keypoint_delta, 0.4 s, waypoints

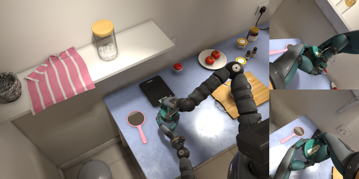R 100 1117 650, 0 100 -1, -57 1 82, 84, tips 14 0 126, 22 98 126, 4 100 125, -13 96 121, -28 94 107. L 107 1149 660, 27 0 96, 96 -1 -27, 79, tips 15 -2 125, 21 -97 125, 4 -95 126, -12 -94 122, -27 -95 107. Camera 1351, -6 81 59, 100 7 0

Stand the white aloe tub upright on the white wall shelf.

R498500501470499502532500500t503551494i497470501m501484500r502492501l500501499 L500500500486500504514499496t503460497i499525502m500509500r500500500l500500500
